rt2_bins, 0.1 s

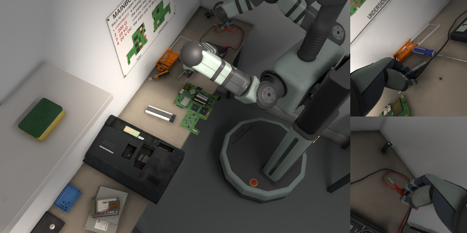R 541 -120 830, -8 5 -100, 28 -96 -7, 5, tips 13 29 104, 20 46 105, 5 46 105, -8 34 49. L 473 176 784, 5 -16 -99, -96 -28 -1, 5, tips 12 -29 104, 19 -47 105, 5 -47 105, -8 -34 49. Base. Camera -184 821 1971, 38 -30 -87, -67 -74 -4

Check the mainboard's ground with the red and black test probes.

0 129 124 147 134 136 127 255 128 128 128 128 128 128 128 128 128 128 128 128 127 129 130 116 124 133 255 128 128 128 128 128 128 128 128 128 128 128 128 128 128 128
